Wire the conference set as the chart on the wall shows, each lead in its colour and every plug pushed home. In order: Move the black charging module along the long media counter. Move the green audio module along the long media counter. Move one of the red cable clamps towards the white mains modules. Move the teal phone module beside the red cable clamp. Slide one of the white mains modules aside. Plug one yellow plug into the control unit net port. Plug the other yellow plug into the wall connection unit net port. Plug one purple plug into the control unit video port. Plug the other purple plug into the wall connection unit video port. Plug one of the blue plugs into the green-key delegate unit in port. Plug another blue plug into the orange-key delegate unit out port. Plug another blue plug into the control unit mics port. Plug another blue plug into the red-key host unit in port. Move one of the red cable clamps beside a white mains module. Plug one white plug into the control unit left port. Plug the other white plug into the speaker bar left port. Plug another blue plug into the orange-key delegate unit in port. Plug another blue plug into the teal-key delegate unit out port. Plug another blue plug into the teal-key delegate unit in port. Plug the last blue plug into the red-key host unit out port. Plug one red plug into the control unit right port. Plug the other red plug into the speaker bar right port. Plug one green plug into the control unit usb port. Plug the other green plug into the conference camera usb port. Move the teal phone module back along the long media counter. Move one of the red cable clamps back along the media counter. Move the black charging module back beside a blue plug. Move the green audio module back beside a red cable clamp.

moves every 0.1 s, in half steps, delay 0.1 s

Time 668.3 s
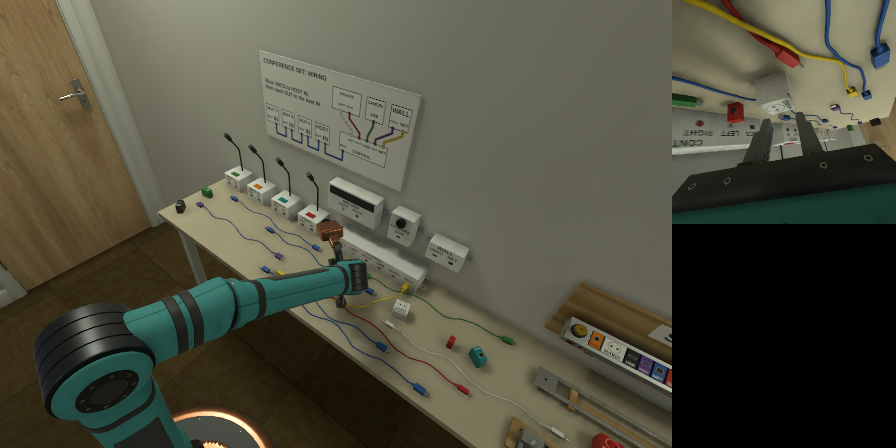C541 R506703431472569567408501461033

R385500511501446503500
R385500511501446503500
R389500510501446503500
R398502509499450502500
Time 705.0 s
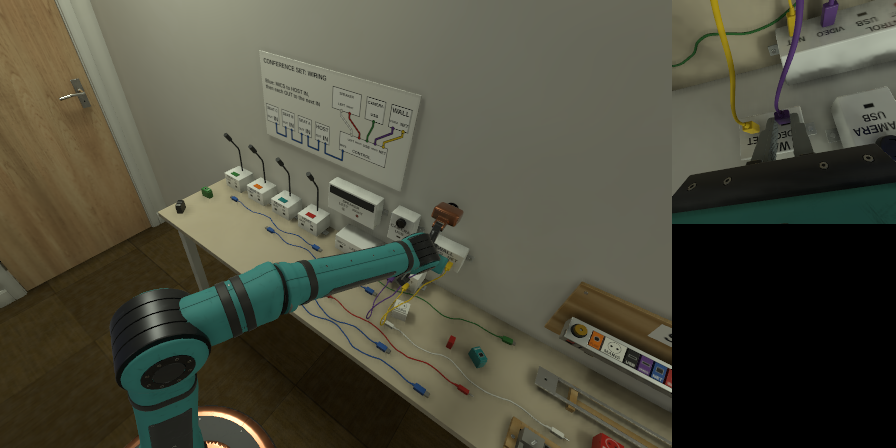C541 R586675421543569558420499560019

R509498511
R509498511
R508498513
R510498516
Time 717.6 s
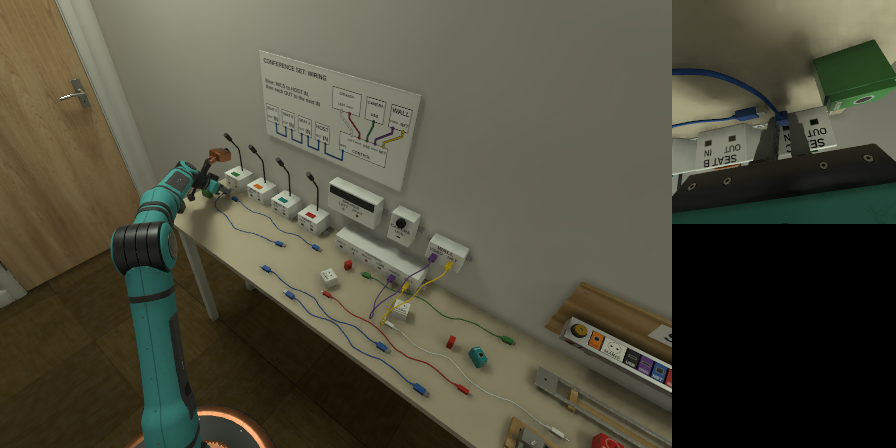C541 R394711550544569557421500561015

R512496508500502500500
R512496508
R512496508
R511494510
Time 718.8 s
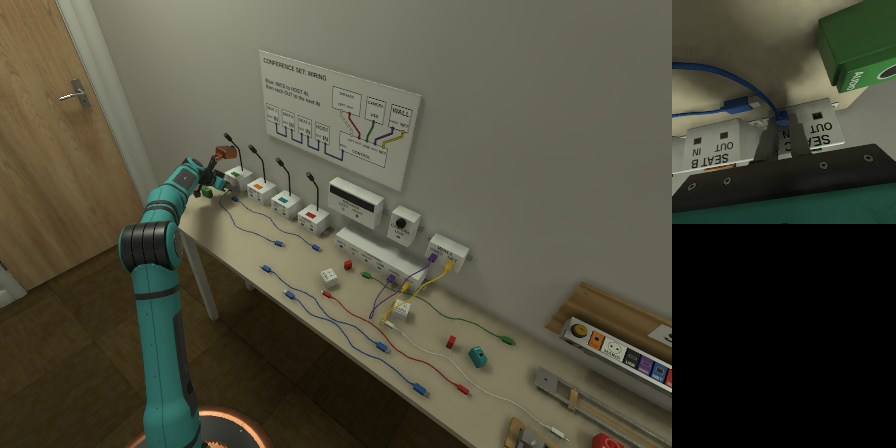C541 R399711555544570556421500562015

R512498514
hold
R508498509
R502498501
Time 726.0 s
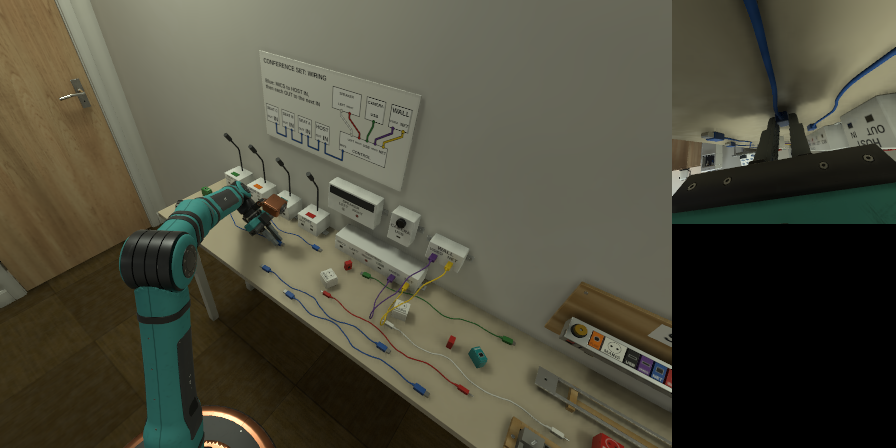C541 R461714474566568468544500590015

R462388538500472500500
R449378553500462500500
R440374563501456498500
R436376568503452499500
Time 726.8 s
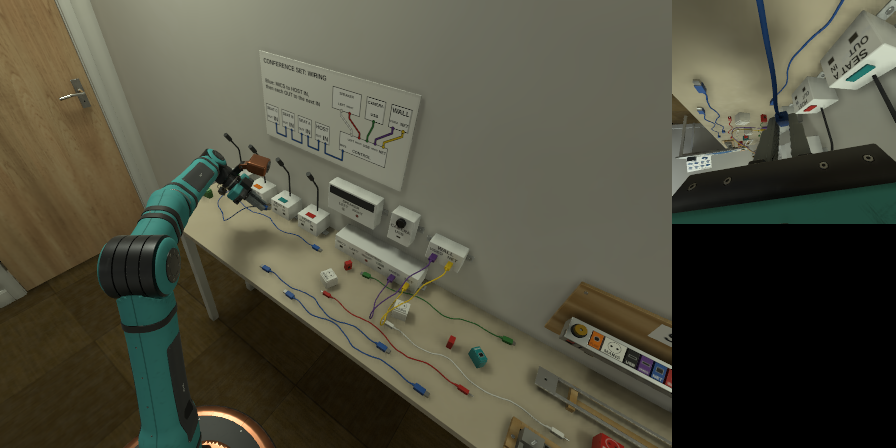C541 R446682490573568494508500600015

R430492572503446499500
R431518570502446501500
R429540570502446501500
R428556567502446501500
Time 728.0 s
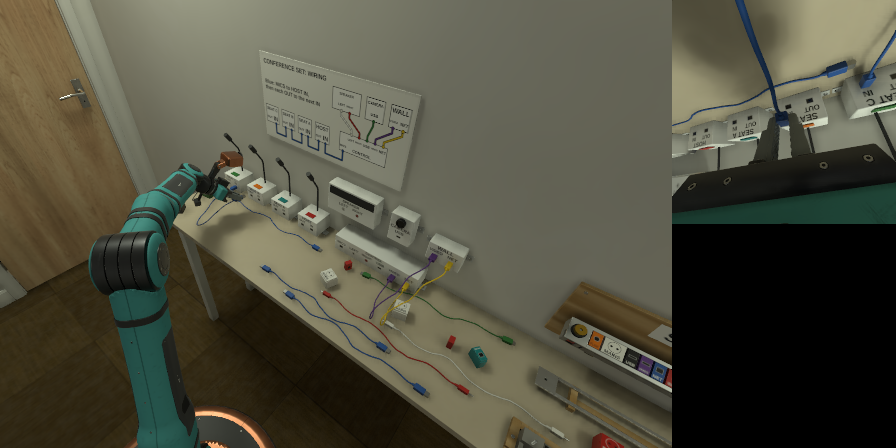C541 R414700522554568550432501573015

R495558555502478501500
R507540538
R508520521
R507510511500498500500
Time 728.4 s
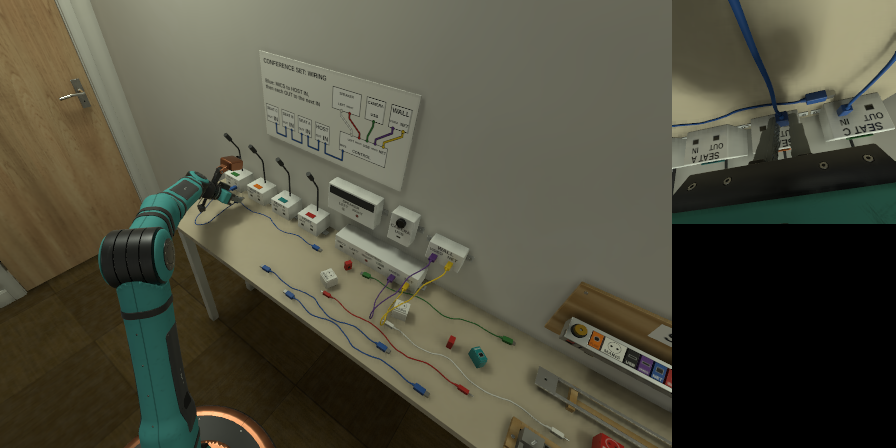C541 R412710532545568558421500561015

hold
R504500501
hold
hold
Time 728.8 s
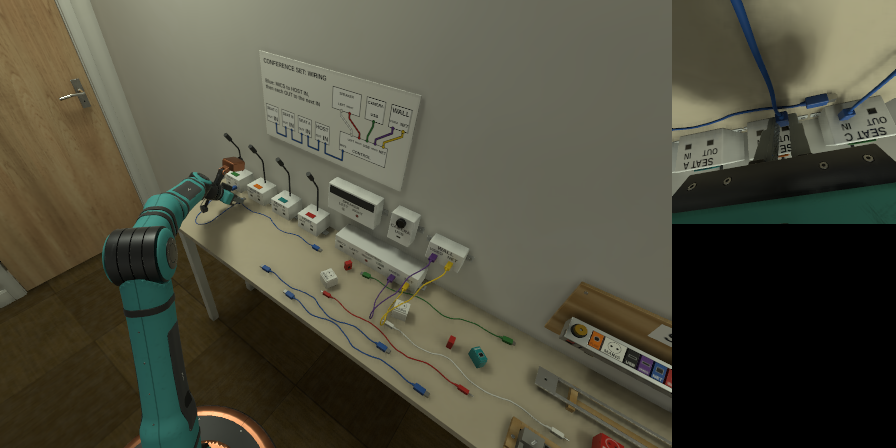C541 R412711534545568558421500561015

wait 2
R502498501
R506496502499500502500
R509496505
R511496506
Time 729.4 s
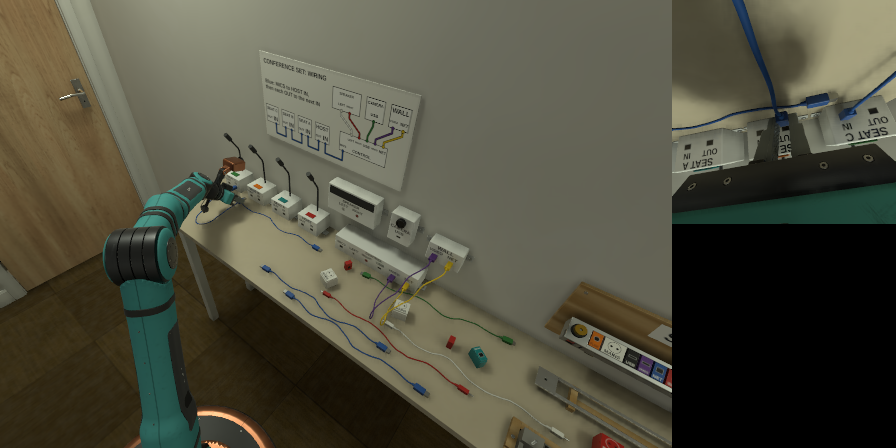C541 R413711534545568558421500561015

R510496507499498502500
R510496507
R512496508
R513496506499500502500
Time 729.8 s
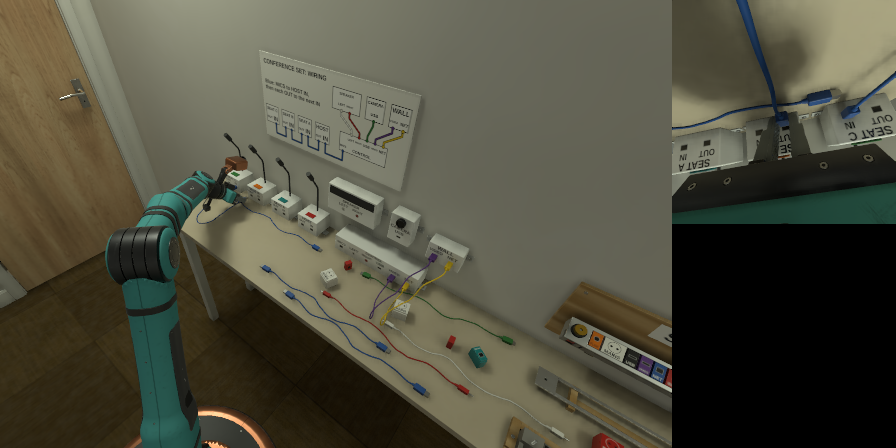C541 R414711535544569558420500560015

R513496506
R512496508499500502500
R512496508
R511496510
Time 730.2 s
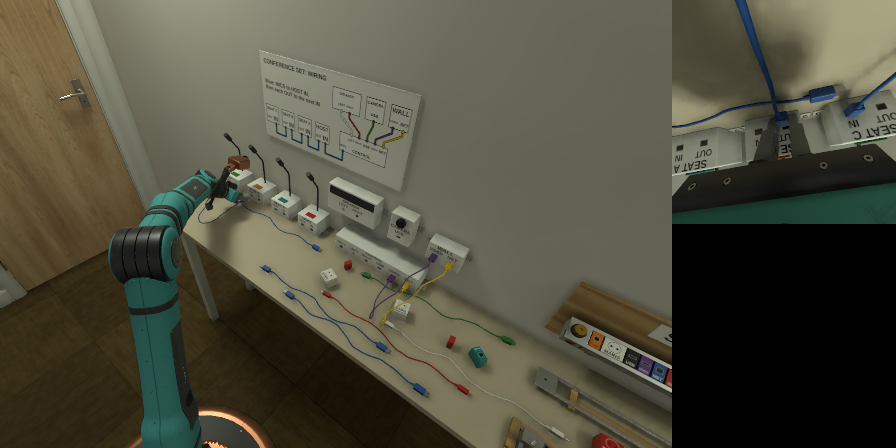C541 R416711537543569558420499560015

R510496509
R510496509
R510496509
R510496509
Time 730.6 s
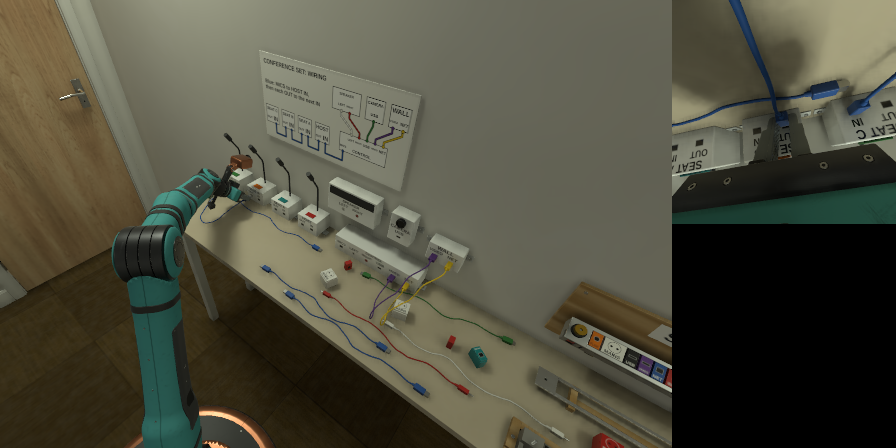C541 R418711538543570558420499560015

R510496509
R511496512
R512496514
R512496514
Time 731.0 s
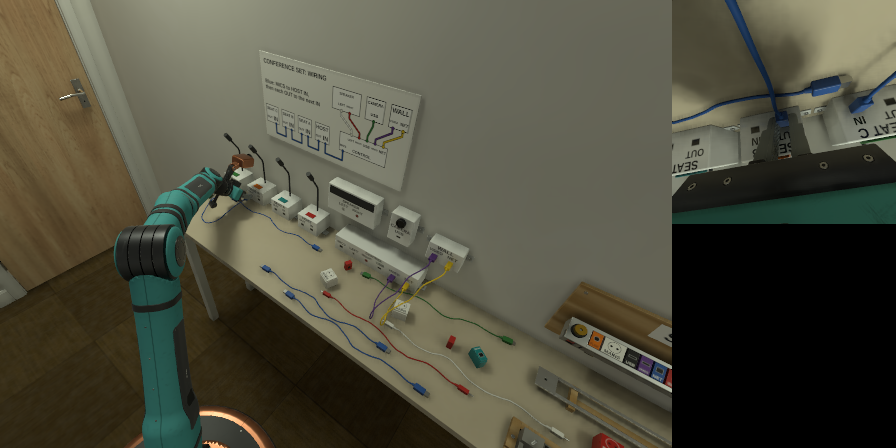C541 R419711540543570557420499560015

R512498514
hold
R504498506
R502498501
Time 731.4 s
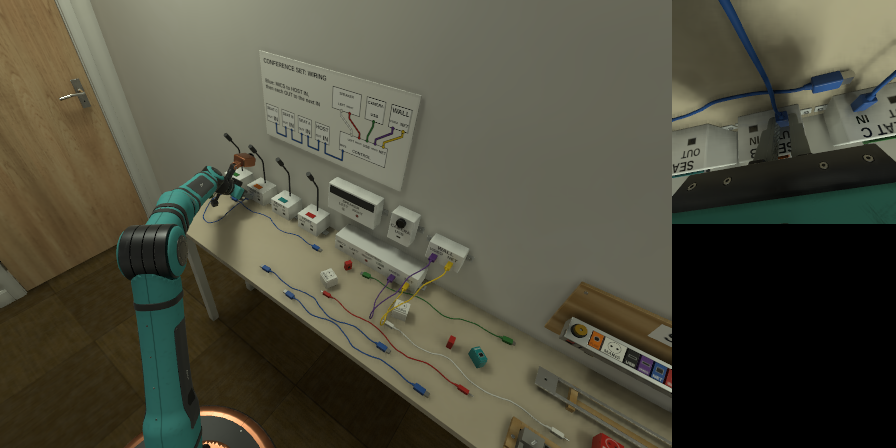C541 R420711541543570557420499560015

hold
hold
R502496501
hold
hold
R501496498500500500500
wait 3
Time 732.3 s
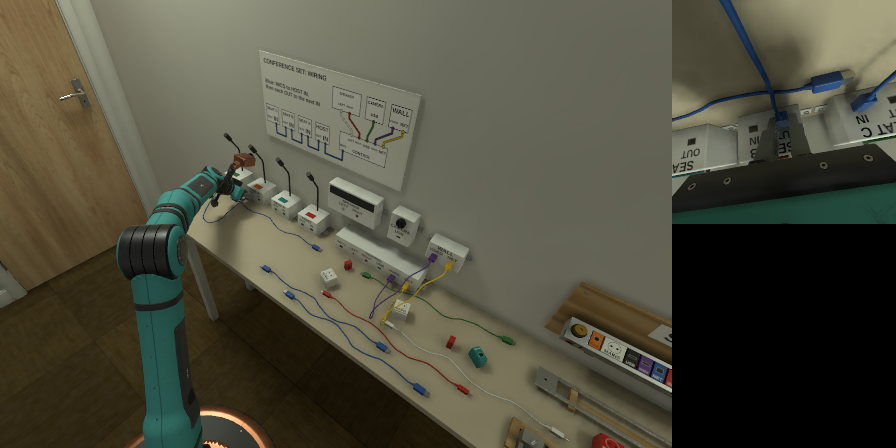C541 R420711541543570557420499560015

R499496497
hold
hold
hold
R499496497500500500515
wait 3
R499494496
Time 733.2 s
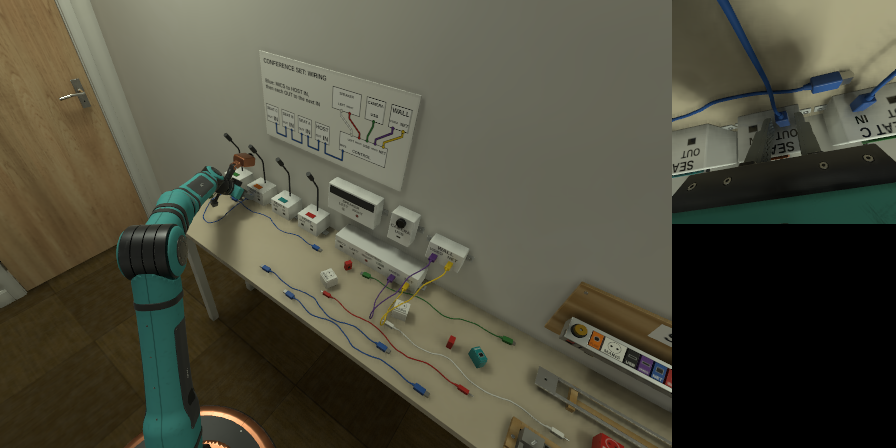C541 R420711541543570557420499560030

R494484486502500501500
R488472471503502499500
R481458441503508499500
R480450412503514499500
R487456378500524500500
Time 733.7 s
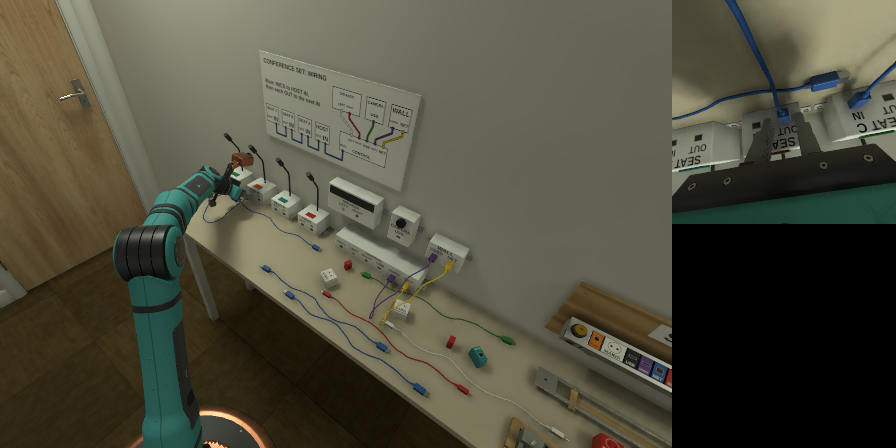C541 R418709538543570557421499561030

R501468355500532500500
R517478344500540500500
R529484339500546500507
R546488345500550500500
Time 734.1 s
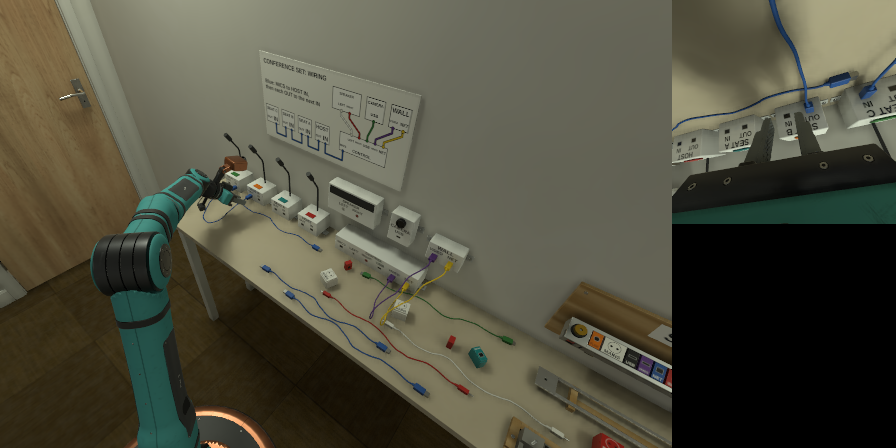C541 R417703519551569551430499571030

R563490352498554499500
R579492368498556499500
R589494380498556499500
R598494391499556497500
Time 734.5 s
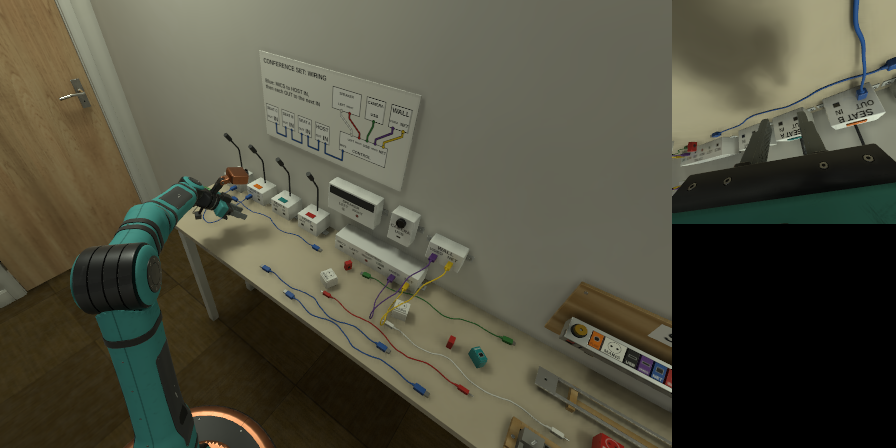C541 R425702496562569536451498587037

R606494400499556497500
R610494405499556497500
R614496413498558499500
R620498421498558499500
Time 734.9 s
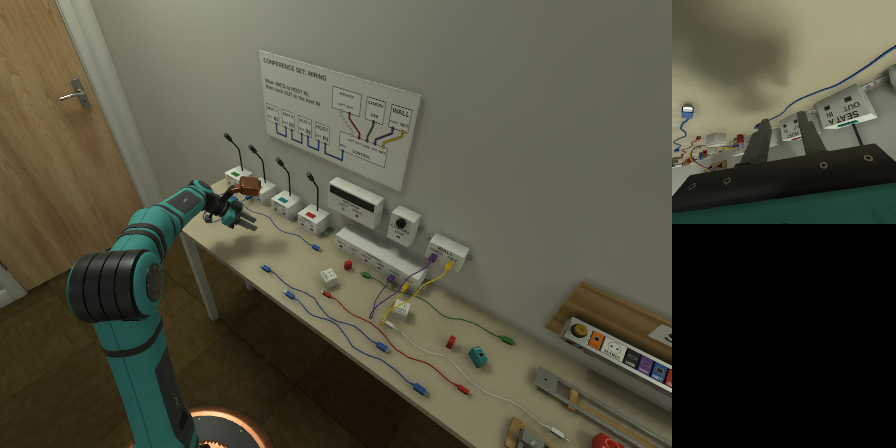C541 R441701481570569517478498597037

R627500434498556499500
R638500450498556499500
R645502467498554499500
R653504489498552499500
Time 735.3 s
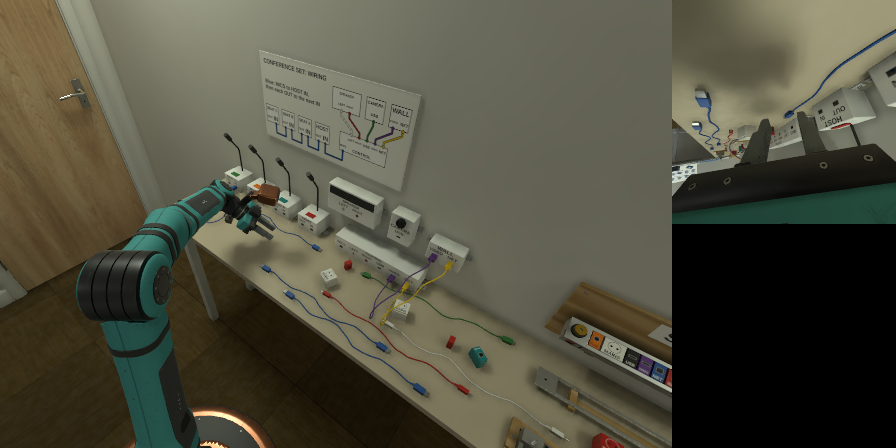C541 R459701470572569496507499600037

R652506503499548497500
R641508512499542497500
R622512514499534497500
R587514511498524499500
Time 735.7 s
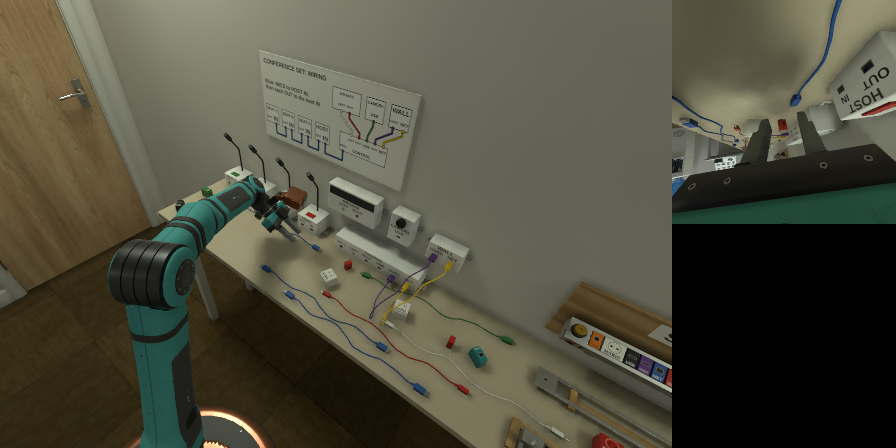C541 R482702470569569477532499595037

R554516507
R528512503501508498500
R515510499501504498500
R509506499
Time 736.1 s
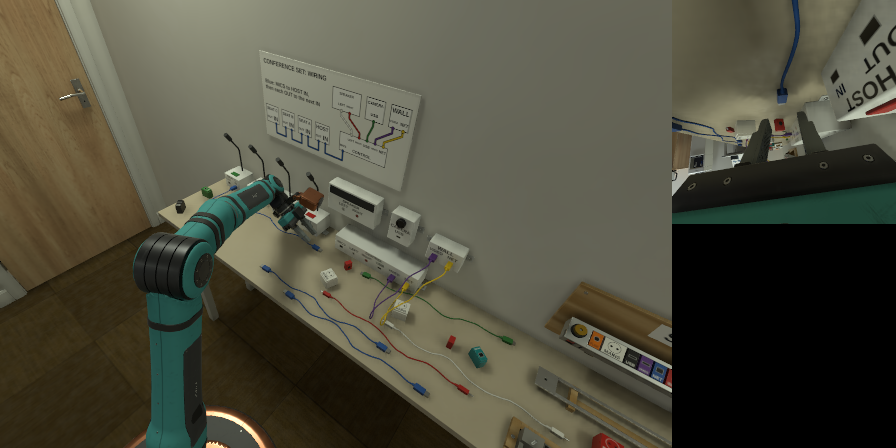C541 R493705472566569470542500591037

hold
hold
hold
R501498498
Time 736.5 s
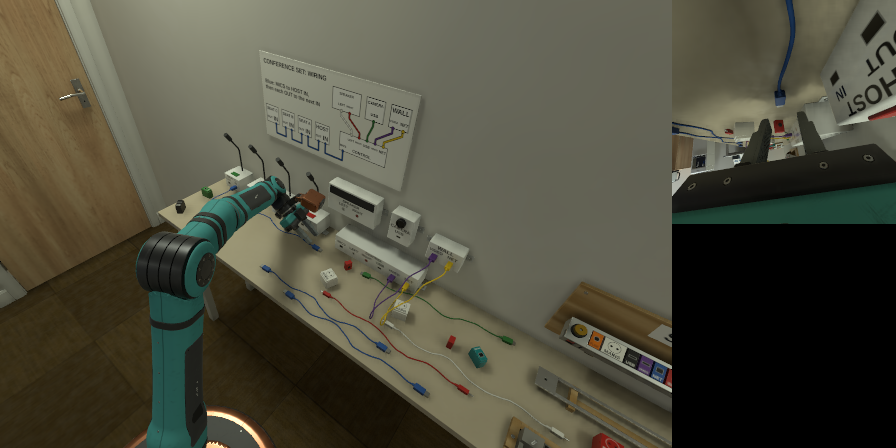C541 R494706472566568469543499590037

R506506494
R513518492
R519532487497498501500
R519540487
R514538490
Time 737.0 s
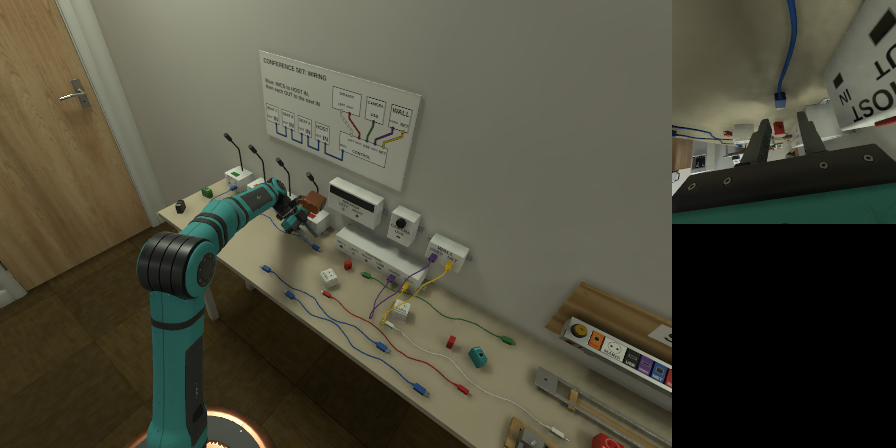C541 R495708471566568469543499590037

R508530494
R503520497
R501512498
hold
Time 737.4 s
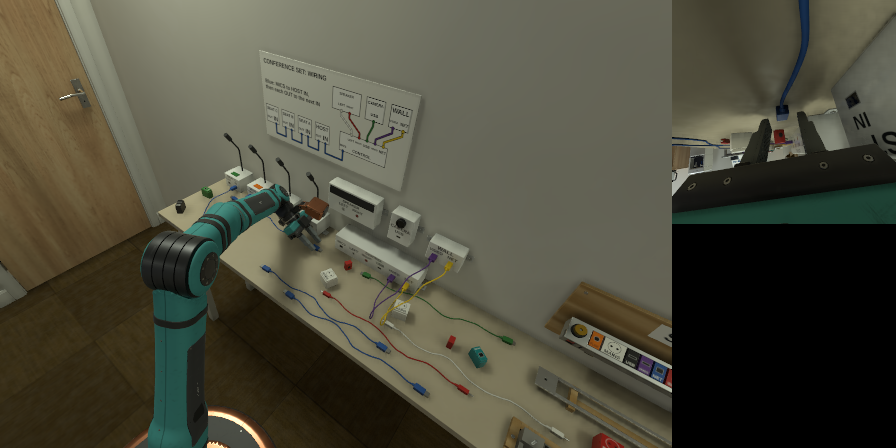C541 R497714470566568469542501591037

hold
hold
R501498498500500500463
hold
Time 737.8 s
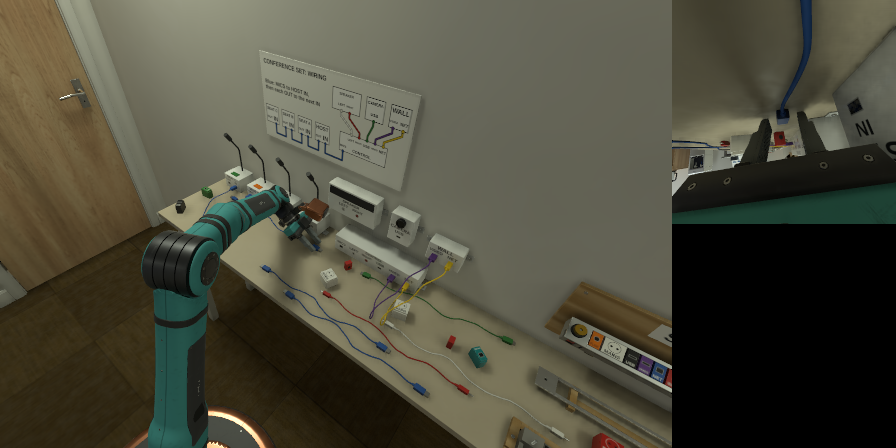C541 R497715470566568469542501591037

hold
hold
R501488496
R501470496
R502450492503492499500
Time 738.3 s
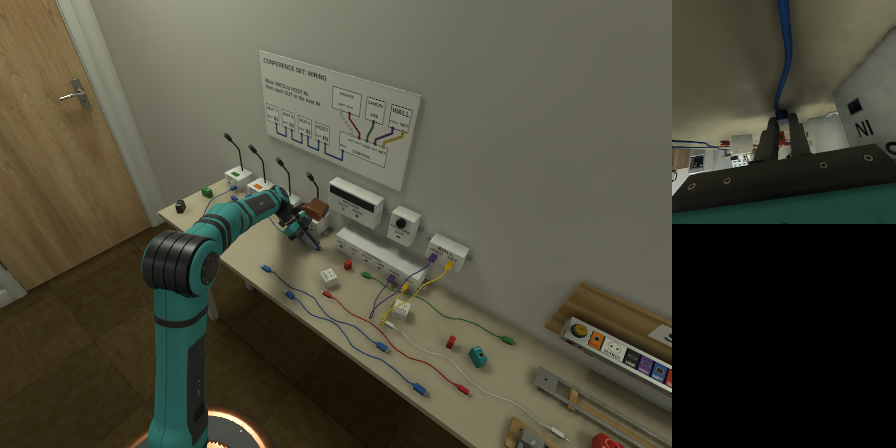C541 R497715470566568469542501591015

R506436489503480499500
R510438482502466501500
R513454479500456500500
R514472475500450500500
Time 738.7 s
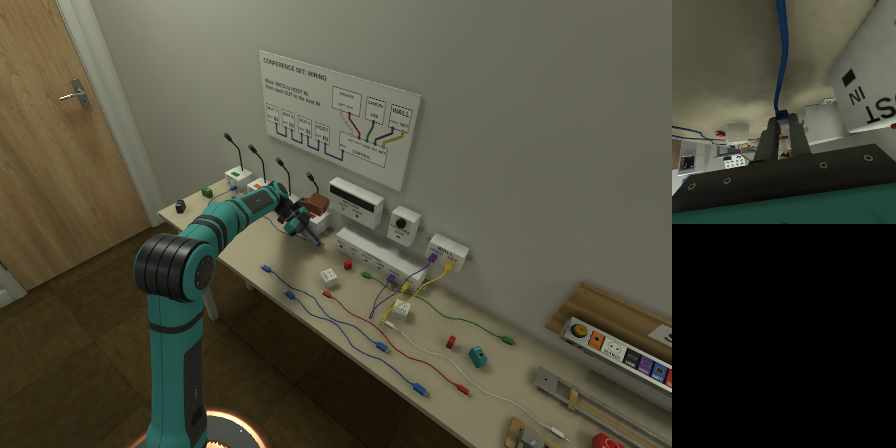C541 R498707469568568474535500594015

R514486475501448498500
R515492473503446499500
R512496475502446501500
R512498475502446501500
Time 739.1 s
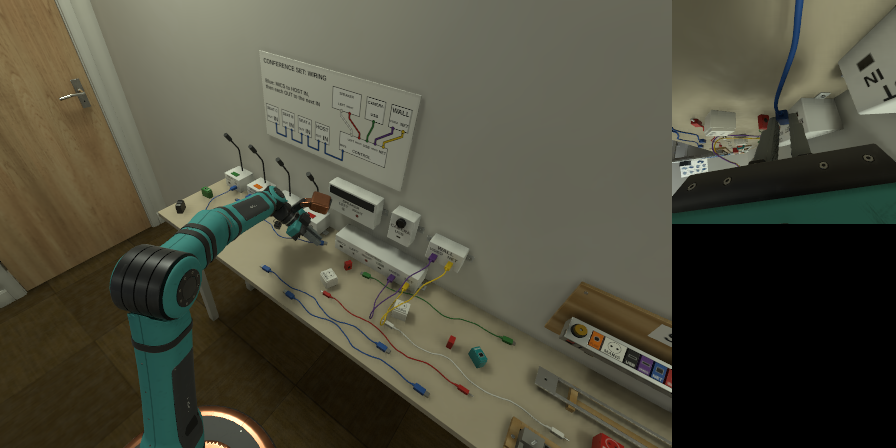C541 R500704466573568493510501600015

R512500475502446501500
R512500475502446501500
R511500474502446501500
R509500473500446500500
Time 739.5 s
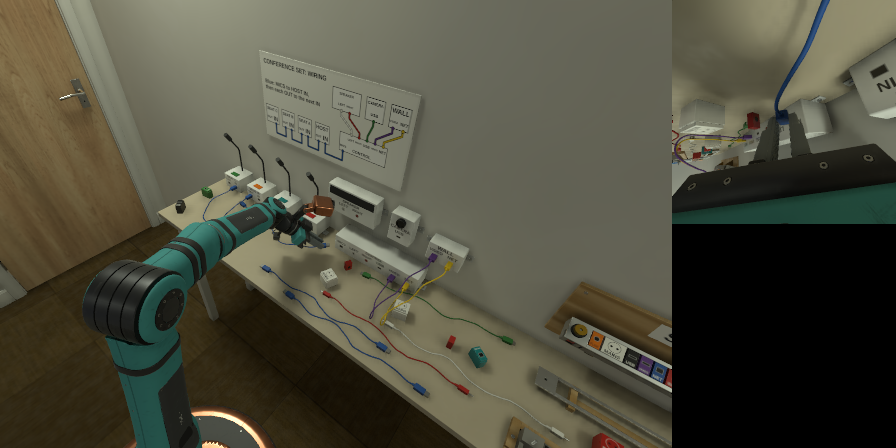C541 R502705462572568513481500598015

R509498471500446500500
R509498473500446500500
R509498471502446501500
R509500473502446501500
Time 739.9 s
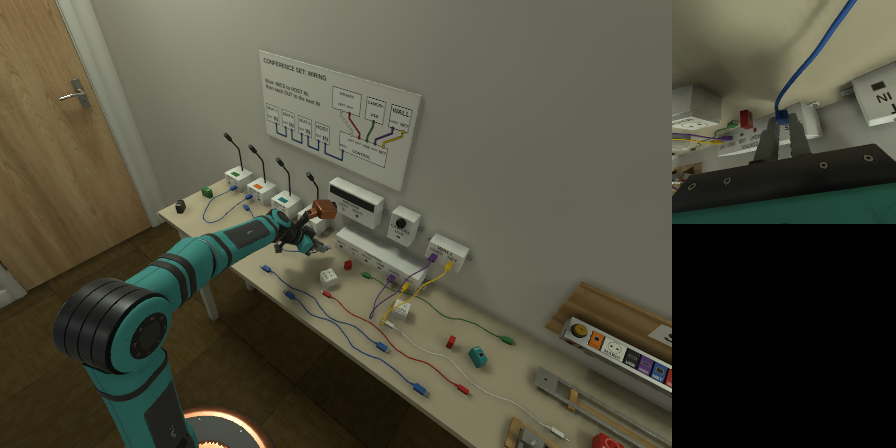C541 R504705459565569533454501589015

R512504476502446501500
R516510484502448501500
R523518499502454501500
R527522509502464501500
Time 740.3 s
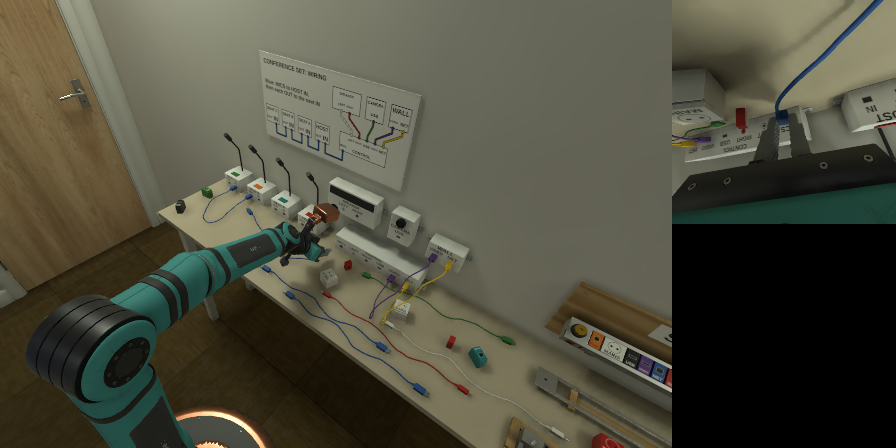C541 R506706455553569550431500573015

R524520516
R518514514
R511508512
R506504506
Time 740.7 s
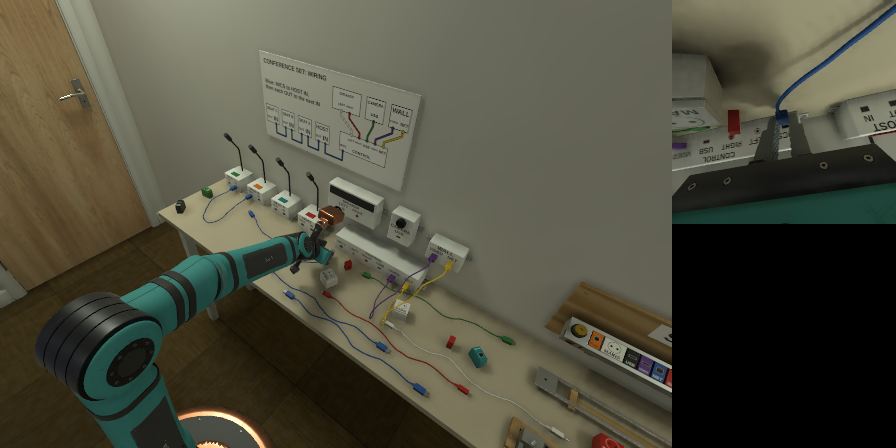C541 R509710457544569558421500561015

R505502504
hold
hold
hold
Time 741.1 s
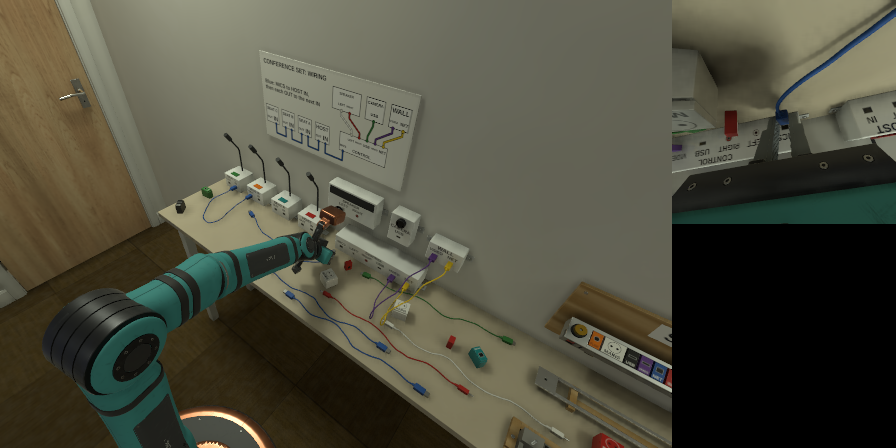C541 R510710458544568558421500561015

hold
R500498500500498500500
R504498501
R509498505498498499500
R513498506
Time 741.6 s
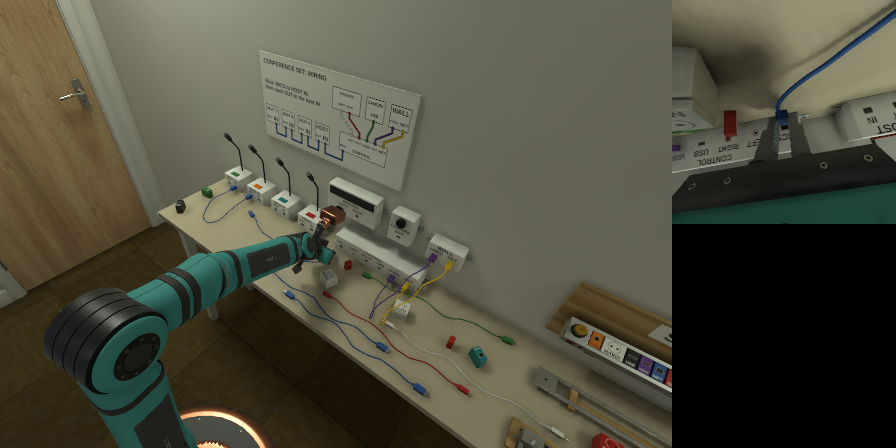C541 R511710459544568558420500560015

R512498508
R512496508498500499500
R512496508
R512496508
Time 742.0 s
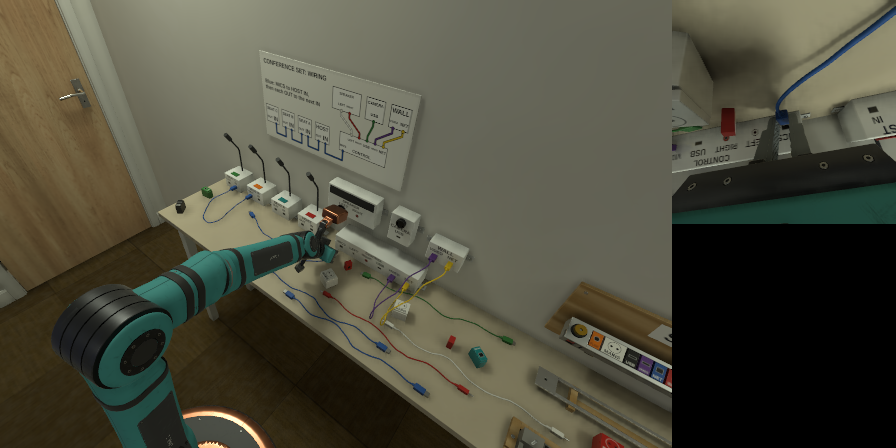C541 R512711460544569557420501560015

R512496508498498499500
R512496508
R510496507
R510498509
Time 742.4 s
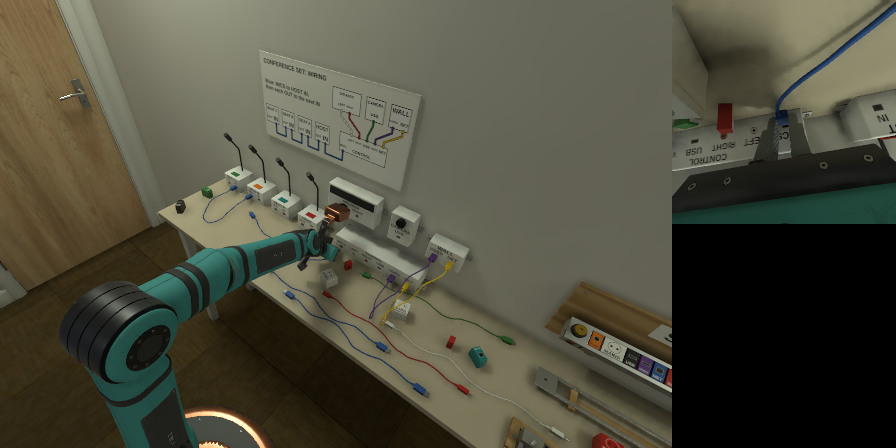C541 R515710462544570557420502559015

R510496509
R509496511
R509496511
R509496511
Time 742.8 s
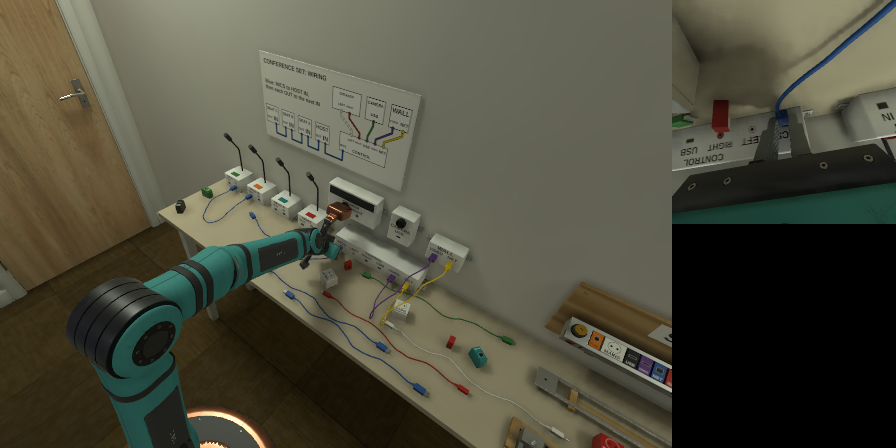C541 R516710463544570557420502560015

R511498512
R510498514
R510498514
R512498516
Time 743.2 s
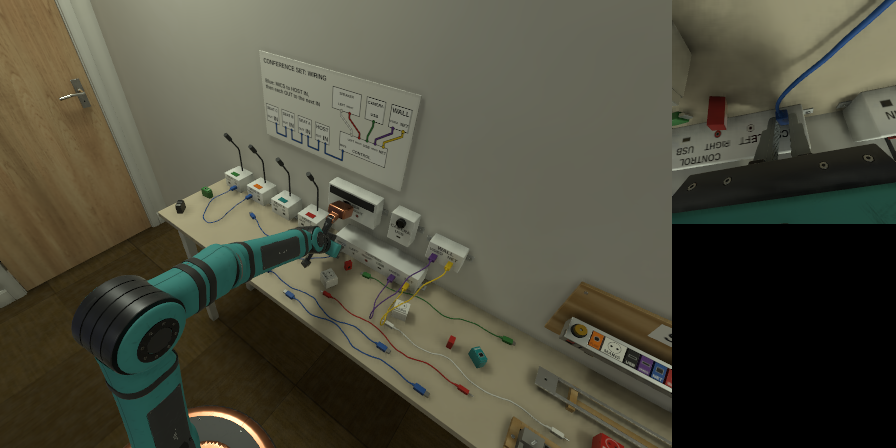C541 R517710465543570556420502560015

R512498516
hold
R499498497500500500500
R501498498503500499500
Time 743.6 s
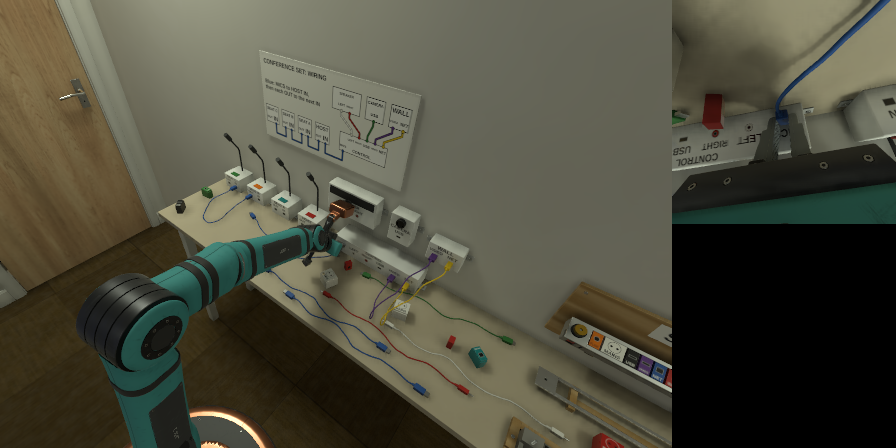C541 R518710466543571556420502560015

hold
hold
hold
hold
R500498500500500500515
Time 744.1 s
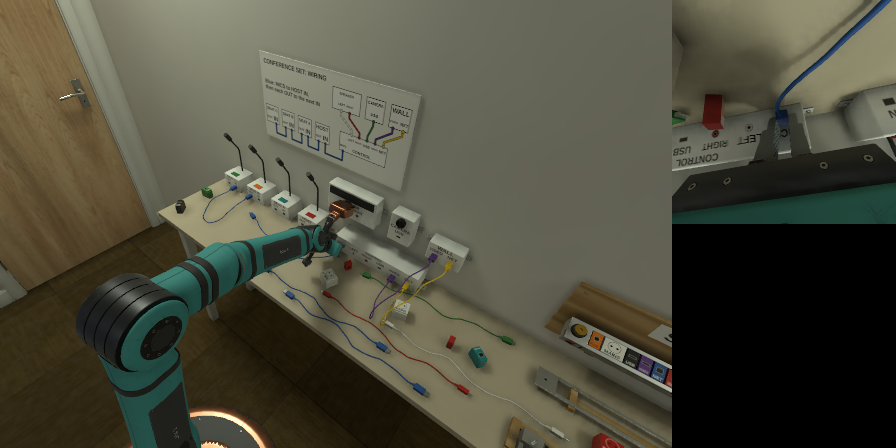C541 R518710466543570557420502560015

hold
hold
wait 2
R494484492
R487470483
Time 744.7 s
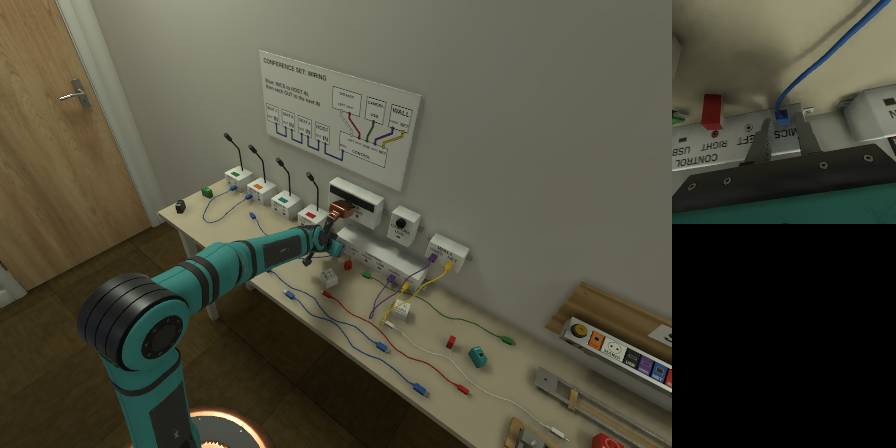C541 R518710466543570556420502560030

R462450481502492501500
R433438485502484501500
R400444503502470501500
R376458527503460499500
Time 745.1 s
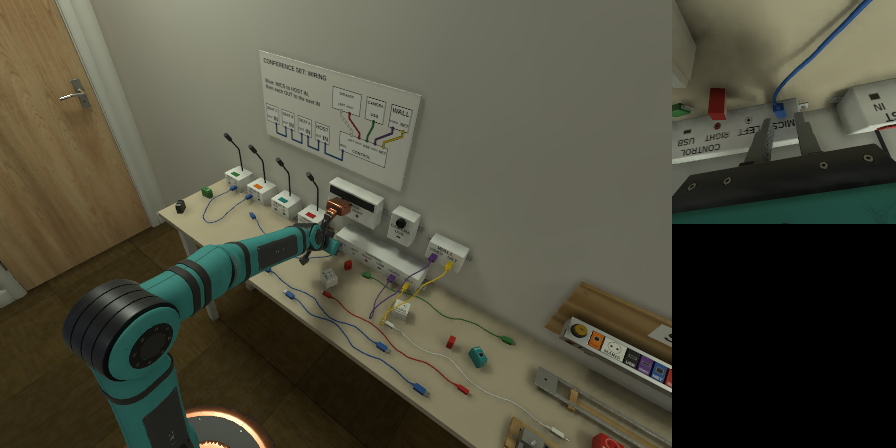C541 R514705464542570558418501558030

R363474548502452501500
R358486561502446501503
R358492568502444501500
R359494572502444501500
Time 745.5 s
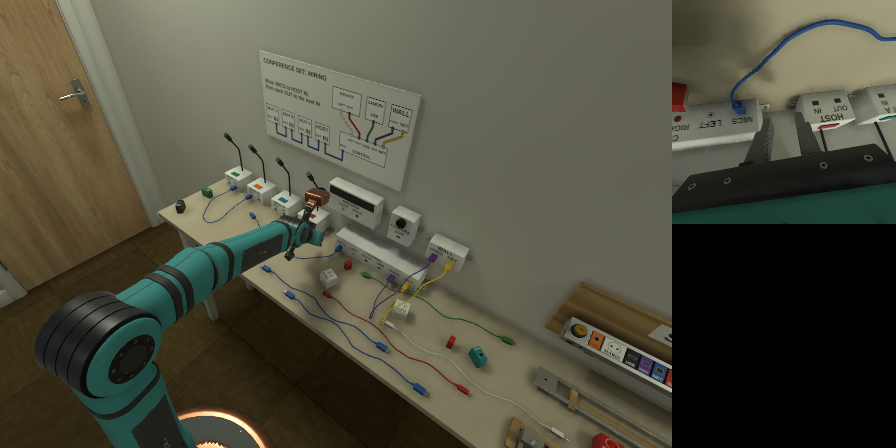C541 R495700469528570566408501538032

R360496577502444501500
R363498578502444501500
R363500580501444503500
R365500578503444503500
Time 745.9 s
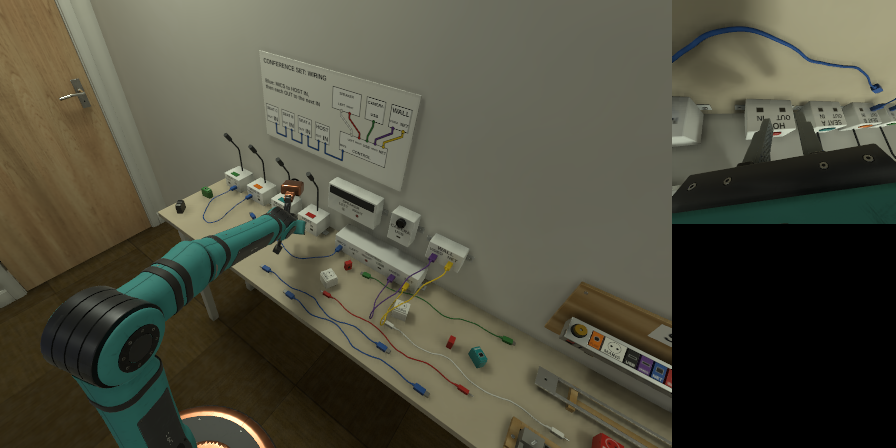C541 R474700480509569571401502511033

R367500581503444503500
R369502582503444503500
R373504587501444503500
R377508588501444503500
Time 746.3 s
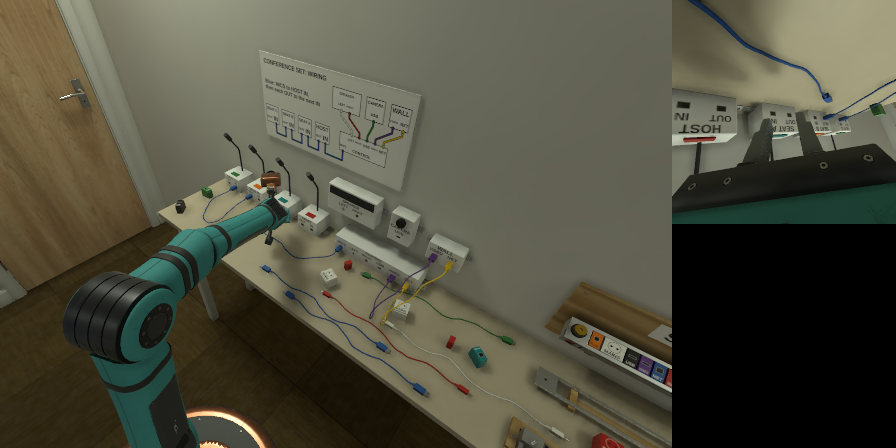C541 R454700493488569572402501482033

R388512586501448503500
R401516579501452503500
R426518560501464503500
R451520541501476503500
